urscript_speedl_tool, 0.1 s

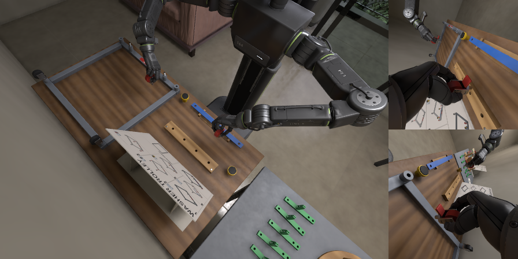R -144 713 629, -30 90 -31, 70 -1 -71, 22, tips 13 22 104, 20 56 105, 5 56 105, -8 35 48, -18 35 43. L 166 712 358, -28 91 -31, 74 0 -67, 22, tips 13 -21 104, 20 -55 106, 5 -56 105, -8 -35 47, -18 -35 43. Base. Camera 1671, 8 89 45, 100 -8 0

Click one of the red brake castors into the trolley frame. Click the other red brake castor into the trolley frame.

speedl(in_tool([0.047, -0.171, -0.021, 0.00, 0.00, 0.00]), a=5) # right
rq_move(233) # right
set_thumb([0.000, 0.000, 0.000]) # right
set_index([0.000, 0.000, 0.000]) # right
set_middle([0.000, 0.000, 0.000]) # right
set_ring([0.000, 0.000, 0.000]) # right
set_little([0.000, 0.000, 0.000]) # right
speedl(in_tool([0.000, -0.004, -0.001, 0.00, 0.00, 0.00]), a=5) # left
rq_move(233) # left
set_thumb([0.000, 0.000, 0.000]) # left
set_index([0.000, 0.000, 0.000]) # left
set_middle([0.000, 0.000, 0.000]) # left
set_ring([0.000, 0.000, 0.000]) # left
set_little([0.000, 0.000, 0.000]) # left
set_base([0.000, 0.000, 0.00])
